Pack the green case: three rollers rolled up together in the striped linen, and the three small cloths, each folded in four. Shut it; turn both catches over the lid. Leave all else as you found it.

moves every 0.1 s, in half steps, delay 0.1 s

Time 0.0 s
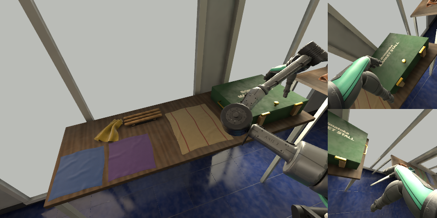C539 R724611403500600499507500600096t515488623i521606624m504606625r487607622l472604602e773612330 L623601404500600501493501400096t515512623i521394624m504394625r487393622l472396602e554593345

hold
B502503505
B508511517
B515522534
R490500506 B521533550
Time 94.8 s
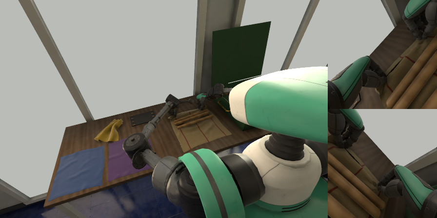C539 R546670455497600504444495582000t514540624i520550626m505551625r487547622l472549609e637610396 L503668442500600503505503400000t514461625i517448626m505452626r488453622l472451609e465622341

R503500499 L499502497
R503494499 L500496496500500500500
R504488498500502500500 L500488496
R504484498 L500482496503500499500
R502482497 L502480497
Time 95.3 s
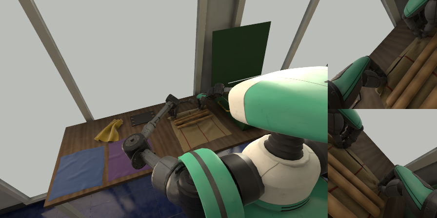C539 R547669455498600504444496583000t514542624i520547624m505551625r487547622l472549609e638609396 L503667442500600503506503400000t514461625i517448626m505452626r488453622l472451609e464621340

R502482497 L502482497
R502482497t505527487 L502482497502500501500
R504484498 L502484497
R501486498 L502486497
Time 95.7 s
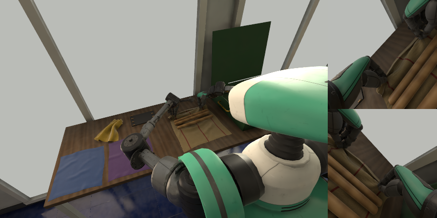C539 R547665454498600504444495583000t513542624i520548625m505551625r487547622l472549609e639608395 L504663441500600504506504400000t514461625i517448626m505452626r488453622l472451609e464620339

R501488498502498501500 L502488497
R501492498
L499496497503500499500
R500498500
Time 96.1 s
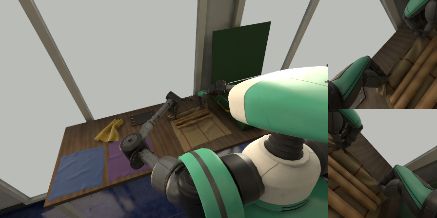C539 R547663454497600505444495582000t513542624i520548625m505551625r487547622l472549609e640607395 L504661440499600505506505400000t514461625i517448626m505452626r488453622l472451609e463620339

L500500500500500500500
hold
hold
hold
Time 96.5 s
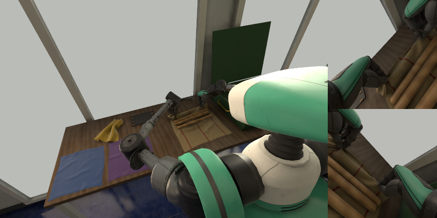C539 R547663454497600505444495582000t513542624i520548625m505551625r487547622l472549609e640607395 L504661440500600505505505400000t514461625i517448626m505452626r488453622l472451609e463620339

hold
hold
hold
hold
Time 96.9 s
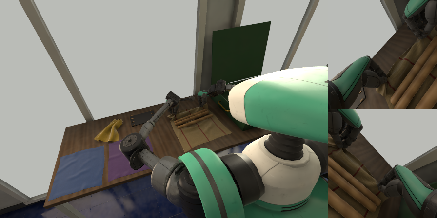C539 R547663454497600505444495582000t513542624i520548625m505551625r487547622l472549609e640607395 L504661440500600505506505400000t514461625i517448626m505452626r488453622l472451609e463620339

hold
hold
hold
hold
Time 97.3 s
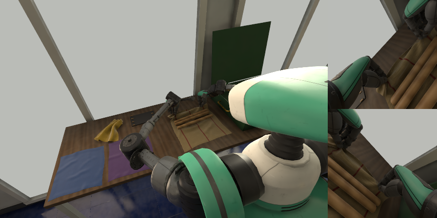C539 R547663454497600505444495582000t513542624i520548625m505551625r487547622l472549609e640607395 L504661440500600505506505400000t514460625i517448626m505452626r488453622l472451609e463620339

hold
hold
hold
hold
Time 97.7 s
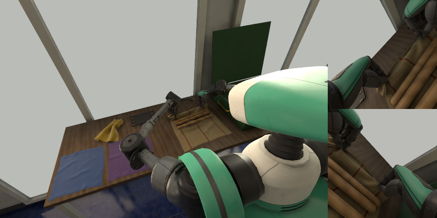C539 R547663454497600505444495582000t513542624i520548625m505551625r487547622l472549609e640607395 L504661440500600505506505400000t514460625i517448626m505452626r488453622l472451609e463620339

R502496497 L500496496e495492497
R504492493502502501500 L501492491503500499500
R504486489503502502500 L502486488504500500500
R506484485505502503500 L504484484504500500500
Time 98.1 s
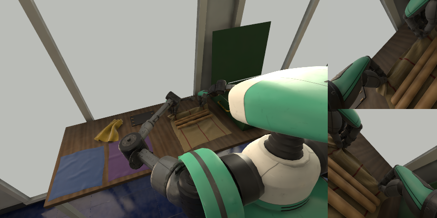C539 R548662453497600505444494583000t513542624i520548625m505551625r487547622l472549609e641607395 L504660439500600506506506400000t514460625i517448626m505452626r488453622l472451609e462619338

R509482484505502503500 L504482481504500500500
R508484482503502502500 L504484481504500500500
R506486481502502504500 L506488481506500501500
R507490479504500505500 L506492478506500501500
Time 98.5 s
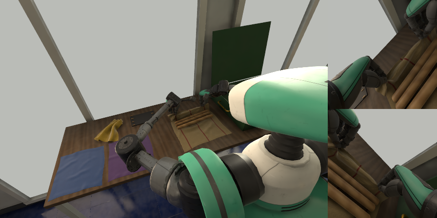C539 R549659450495600509445490583000t513542624i520548625m505551625r487547622l472549609e645606394 L505657436499600510506510401000t514460625i517448626m505452626r488453622l472451609e459619335

R508496477505500503500 L507494476507502500500
R508498477505500503500 L507496476
R508500477505500503500 L509498475504500500500
R508500477505500503500 L508500477506500501500
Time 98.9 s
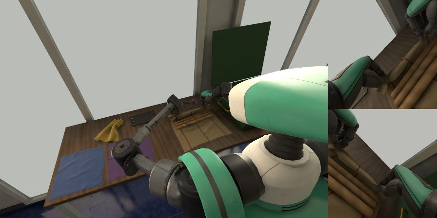C539 R551658446492599512446486583000t513542624i520548625m505551625r487547622l472549609e650607392 L506656432499599514505514401000t514460625i517448626m505452626r488453622l472451609e457619331

R508502477503500502500 L508502477506500501500
R508504477503500502500 L507502476504500500500
R507504476503500502500 L507502476504500500500
R507504476503500502500 L508504477
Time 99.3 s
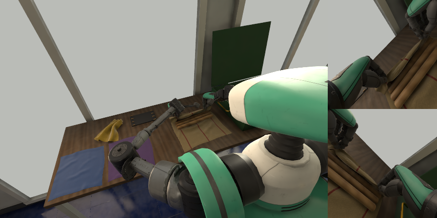C539 R552658442491598515446482582000t513542624i520548625m505551625r487547622l472549609e652607391 L507656428499598518505518402000t514460625i517448626m505452626r488453622l472451609e455620329

R507504479 L507506479503500499500
R507504483502500501500 L505504482503500499500
R505504487502500501500 L503502486
R503502490 L503502490
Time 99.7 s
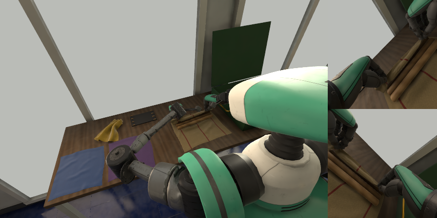C539 R553659437489598517447480582000t513542624i520548625m505551625r487547622l472549609e655608389 L509657423499598520505520402000t514460625i517448626m505452626r488453622l472451609e453621325

hold
L501500498
hold
hold
